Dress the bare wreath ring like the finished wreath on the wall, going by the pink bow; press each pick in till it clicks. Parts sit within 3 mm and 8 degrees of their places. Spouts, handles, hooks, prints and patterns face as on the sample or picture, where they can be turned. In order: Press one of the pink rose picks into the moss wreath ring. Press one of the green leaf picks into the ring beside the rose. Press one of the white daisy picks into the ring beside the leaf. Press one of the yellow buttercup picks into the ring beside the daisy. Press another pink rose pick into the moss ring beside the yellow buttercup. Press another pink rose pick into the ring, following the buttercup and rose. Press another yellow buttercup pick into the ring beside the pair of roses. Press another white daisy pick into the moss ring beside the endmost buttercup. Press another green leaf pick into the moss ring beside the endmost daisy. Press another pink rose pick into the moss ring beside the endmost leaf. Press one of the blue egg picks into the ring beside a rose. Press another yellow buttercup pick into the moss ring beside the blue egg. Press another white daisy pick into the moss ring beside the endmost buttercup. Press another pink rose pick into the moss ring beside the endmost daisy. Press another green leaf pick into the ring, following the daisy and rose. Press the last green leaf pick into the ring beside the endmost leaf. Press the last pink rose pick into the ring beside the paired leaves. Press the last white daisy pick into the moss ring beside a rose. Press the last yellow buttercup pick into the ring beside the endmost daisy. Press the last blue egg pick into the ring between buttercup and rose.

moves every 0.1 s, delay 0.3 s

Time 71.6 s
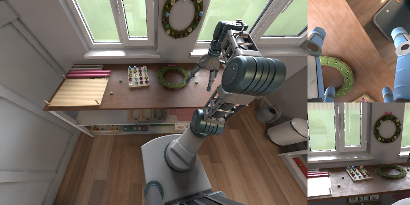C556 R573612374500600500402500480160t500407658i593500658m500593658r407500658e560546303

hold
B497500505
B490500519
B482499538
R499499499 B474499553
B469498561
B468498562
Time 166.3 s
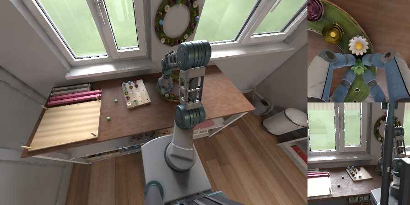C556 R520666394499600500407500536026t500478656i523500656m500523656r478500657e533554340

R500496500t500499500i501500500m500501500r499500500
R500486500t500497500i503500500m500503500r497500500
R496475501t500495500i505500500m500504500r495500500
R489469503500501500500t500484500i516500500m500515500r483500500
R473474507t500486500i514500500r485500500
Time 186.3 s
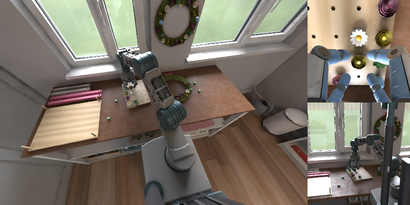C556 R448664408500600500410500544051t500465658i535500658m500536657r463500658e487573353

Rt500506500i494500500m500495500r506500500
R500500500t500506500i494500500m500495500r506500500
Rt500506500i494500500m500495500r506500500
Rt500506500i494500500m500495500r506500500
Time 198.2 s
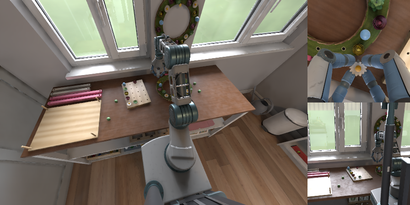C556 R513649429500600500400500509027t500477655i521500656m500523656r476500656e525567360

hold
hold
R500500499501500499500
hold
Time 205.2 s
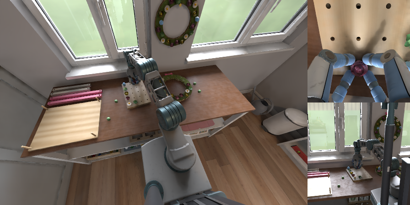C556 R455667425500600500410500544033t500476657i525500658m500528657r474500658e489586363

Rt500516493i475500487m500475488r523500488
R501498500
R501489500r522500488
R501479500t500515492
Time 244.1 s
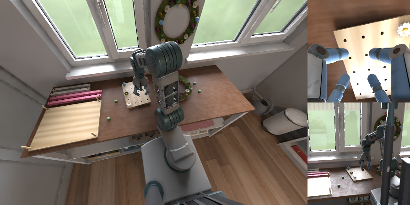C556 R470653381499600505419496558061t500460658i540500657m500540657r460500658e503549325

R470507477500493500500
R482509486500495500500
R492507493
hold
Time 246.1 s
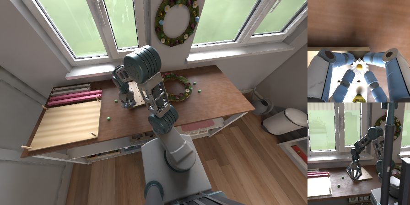C556 R449667365498600506410496544035t500475658i527500658m500529657r476500658e488552325

Rt500506497i492500497m500492497r510500496
Rt500516494i478500491m500480490r524500489
Rt500524488i467500482m500469481r534500480
Rt500524487i465500480m500466479r536500478
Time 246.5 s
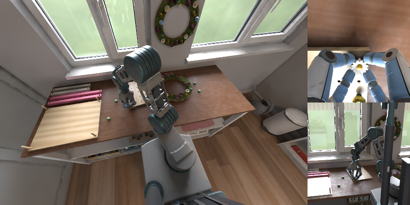C556 R449667365498600506410496544030t500476657i527500657m500525658r476500658e488552325

Rm500467479
hold
R500498500
R500489500
R501478501
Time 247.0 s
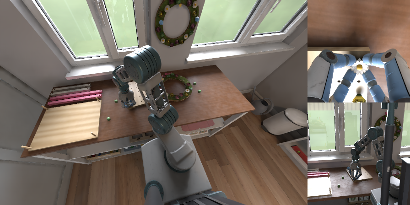C556 R449667365498600506410496544026t500478657i524500657m500523657r479500657e488552325

R505468503
R511464507500501500500
R522467516500502500500
R533474523499503500500
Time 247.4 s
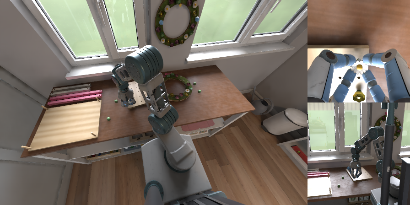C556 R449661365498600506410496544026t500478657i524500657m500523657r479500657e492550321

R540485528499503500500
R543494530500504500500
R544499531500504500500
R544500531500504500500
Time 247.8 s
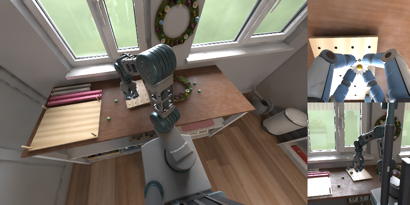C556 R460648373498600506412495547026t500478657i524500657m500523657r479500657e503548320

R544500530500503499500
R543500530500503499500
R543500530500504500500i466499480r535499478
R543500531501504500500i466499480r535499478
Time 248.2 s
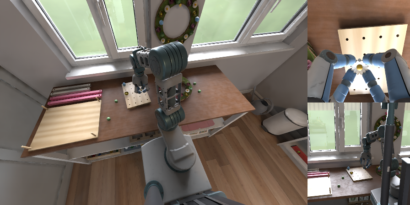C556 R477647384498600506414495551026t500478657i524500657m500523657r479500657e509548324

R544500530501504500500i466499480r535499478
R543500530500504500500i466499480r535499478
R544500531500504500500i466499479r535499478
R543500531501503500500i466499479m500467478r535499478
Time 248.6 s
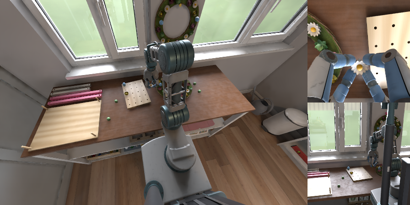C556 R498647398499600506417496556026t500478657i524500657m500523657r479500657e518550334

R543500530501503499500i466499479r535499478
R543500530500504499500t500523488i466498480r534498478
R543500530500504500500i466498480r534498478
R544500530501504500500i466498480m500467479r534498479
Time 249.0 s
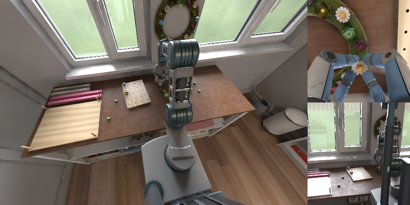C556 R517647411499600506420495560026t500478657i524500657m500523657r479500657e526554343

R544500530501504500500i466498480r534498479
R543500531501504500500i466498480r534498479
R543500531501503500500i466498479r534498478
R543501530501503500500i466498479r534498478
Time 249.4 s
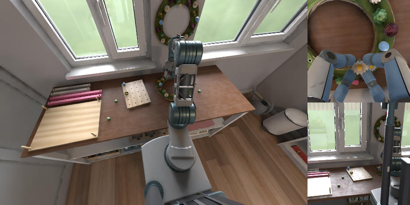C556 R533647422499600505424496564026t500478657i524500657m500523657r479500657e532559350

R543504530500504500500i466498479r534498478
R541508529500504500500i466498480r534498479
R530511522i466498480r534498479
R518512513501501499500i466498479r534498478
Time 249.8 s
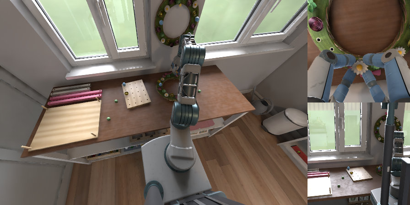C556 R552647435499600506427496568026t500478657i524500657m500523657r479500657e543569361

R507507507502501499500i466498479r534498478
R502502503i466498479r534498478
Ri466498480r534498479
Ri466498480r534498479
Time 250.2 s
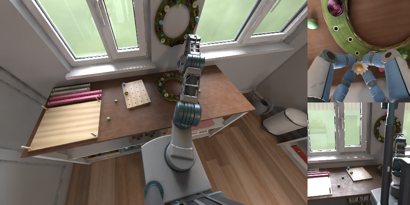C556 R565652444500600505430496571026t500478657i524500657m500523657r479500657e551586370

Ri466498479r534498478
Ri466497479r534497478
R499500500i466497479r534497478
R498500500i466497479r534497478
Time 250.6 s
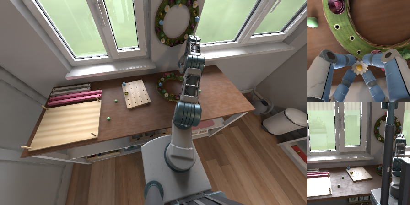C556 R566652445500600506430496571026t500478657i524500657m500523657r479500657e551585370

Ri466497479r534497478
Ri466497479r534497478
Ri466497479m500466478r534497478
Ri466497479r534497478
R501506501i466497479r534497478
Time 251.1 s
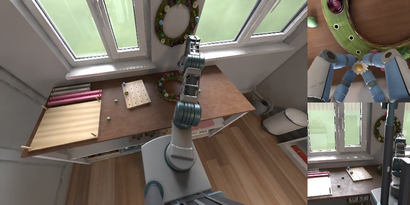C556 R565652445500600506430496571026t500478657i524500657m500523657r479500657e551585370

R502517502i466497479r534497478
R502523502i466497479r534497478
R501521501i466497479r534497478
R500516500i466497479r534497479
R499514500i466497479r534497479
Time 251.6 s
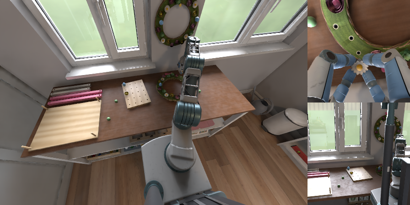C556 R566657445500600506430496571026t500478657i524500657m500523657r479500657e551587371

R500514500i466497479r534497478
R500515500i466497479r534497478
R500520500i466497480r534497479
R500514501t500521489i469497482m500470481r531497481
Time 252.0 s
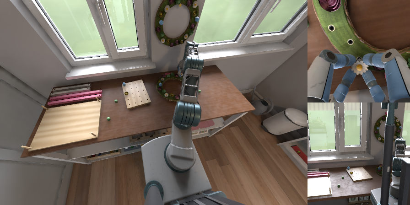C556 R566663445500600506430496571026t500478657i524500657m500523657r479500657e551588371

R499514501t500522488i468500481m500469481r534500479
Rt500523487i467500480m500467479r535500477
R499514500
hold
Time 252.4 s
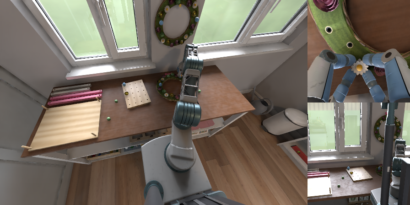C556 R566667446500600507430495571026t500478657i524500657m500523657r479500657e551589373

hold
R499504501
R499495501
R499494501
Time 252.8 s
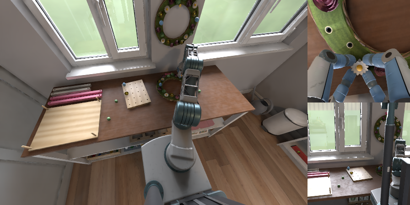C556 R566667446500600507430495571026t500478656i524500656m500523657r479500657e551589373

hold
R500495500500500500500
hold
hold
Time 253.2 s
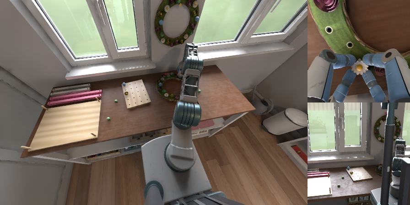C556 R566666445500600506430496571026t500478656i524500657m500523657r479500657e551589371

R501500500t500518491i474500486m500474486r527500485
R501502500t500506497i491500496m500491496r510500496
R500496500t500499500i501500500m500501500r499500500
R499486499t500497500i503500500m500503500r497500500
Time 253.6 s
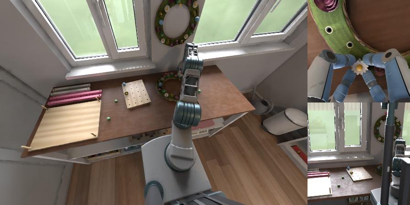C556 R566665445500600506430496571026t500478656i524500657m500523657r479500657e551589372

R495474497t500496500i504500500m500505500r495500500
R488469494500499500500t500483500i516500500m500516500r481500499
R472475488499498500500t500485500i513500500m500514500r483500499
R458484482499497500500t500489500i509500500m500510500r488500500
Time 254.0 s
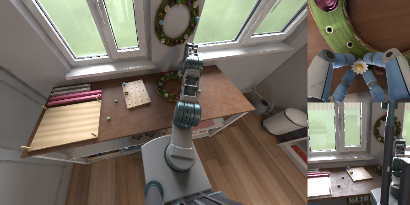C556 R566664445500600506430496571032t500475657i527500657m500526658r477500658e551588371

R450492478499496500500
R449498477499496500500
R449500477499496500500
R449500477498496500500
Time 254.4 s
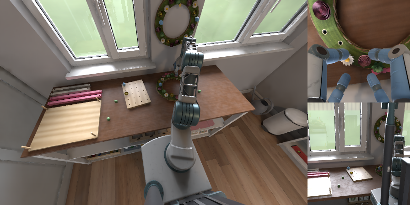C556 R552653440500600506427496569061t500460657i540500657m500540657r460500657e541573364

R449500477498496500500
R450500478499496500500
R450500478499496500500
R449500477499496500500
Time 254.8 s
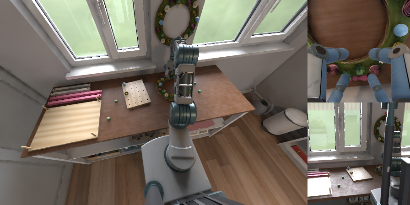C556 R533652431500600505424497565062t500460657i540500657m500540658r460500658e532566359

R449500477499496500500
R449500477499496500500
R450500478499496500500
R450500478498496500500
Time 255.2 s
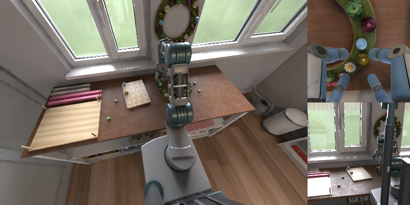C556 R508653421500600504420498560062t500460657i540500657m500540658r460500658e518560351

R449499478498496500500
R449500478499496500500
R449500478499496500500
R450500477499496501500
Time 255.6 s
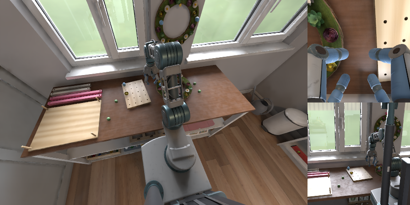C556 R489653412500600503417499556062t500460657i540500657m500540658r460500658e510559348

R450500477499496501500
R450500478499496500500
R449502478500496500500
R451504479500496500500
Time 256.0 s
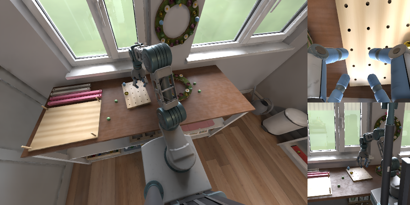C556 R467652403500600501414499551062t500460657i540500657m500540658r460500658e499559344

R464507484
R478510490499498500500
R491507496
hold
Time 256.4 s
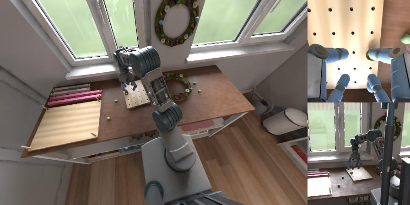C556 R446653394500600501411500546062t500460657i540500657m500540658r460500658e487561341

hold
hold
hold
hold
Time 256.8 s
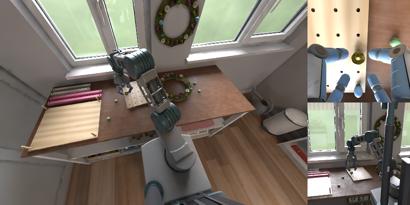C556 R440656391500600500410500544062t500460657i540500657m500540658r460500658e483563341

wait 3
R500513500t500504500i496500500m500495500r506500500
R500525500
R500527500i496500501m500495500r506500500
R501520500t500504501i496500501m500495500r506500500
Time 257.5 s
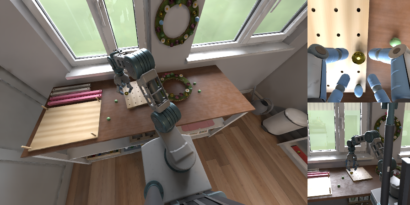C556 R440656391500600500410500544062t500460657i540500657m500540658r460500658e483563341

R501511500t500504501i495500500m500495500r506500500
R500505500t500504500i494500500m500495500r506500500
Rt500506500i494500500m500495500r506500500
Rt500506500i494500500m500495500r506500500
